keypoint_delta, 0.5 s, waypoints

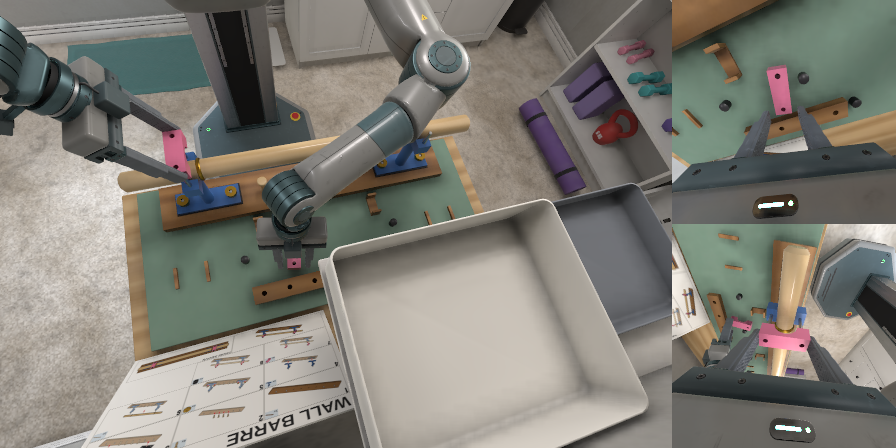R -234 514 288, 40 91 10, -25 0 97, 86. L -17 708 131, 1 98 -21, 100 0 6, 51. Base. Camera 772, 11 95 30, 99 -11 0

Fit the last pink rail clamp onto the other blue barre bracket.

R501506500496499508501500488 L499520501497501498506501499 B500500500
